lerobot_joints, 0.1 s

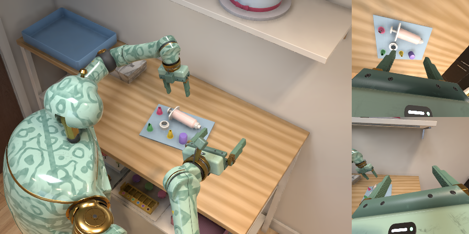R joints 86 59 -28 132 -130 73 2, 476 -178 463, 80 59 -11, 59 -76 26, 110. L joints 83 53 -50 101 -143 132 40, 521 289 196, 16 -17 -97, 69 -68 23, 74. Torso joints 286. Base. Camera 87 -813 1345, 24 63 -74, 94 -33 3
{"right_j1.pos": 85.6, "right_j2.pos": 59.5, "right_j3.pos": -28.3, "right_j4.pos": 132.0, "right_j5.pos": -129.7, "right_j6.pos": 73.0, "right_j7.pos": 1.9, "right_grip.pos": 100, "left_j1.pos": 83.3, "left_j2.pos": 53.0, "left_j3.pos": -49.9, "left_j4.pos": 101.1, "left_j5.pos": -143.1, "left_j6.pos": 132.4, "left_j7.pos": 40.2, "left_grip.pos": 67, "t1.pos": 286.1, "forward.pos": 0.0, "left.pos": 0.0, "turn_left.pos": 0.0}

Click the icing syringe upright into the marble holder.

{"right_j1.pos": 84.8, "right_j2.pos": 59.6, "right_j3.pos": -28.2, "right_j4.pos": 132.2, "right_j5.pos": -129.7, "right_j6.pos": 72.5, "right_j7.pos": 2.0, "right_grip.pos": 100, "left_j1.pos": 93.7, "left_j2.pos": 46.7, "left_j3.pos": -67.2, "left_j4.pos": 91.6, "left_j5.pos": -144.7, "left_j6.pos": 134.6, "left_j7.pos": 56.9, "left_grip.pos": 67, "t1.pos": 288.5, "forward.pos": -0.2, "left.pos": 0.1, "turn_left.pos": 0.0}
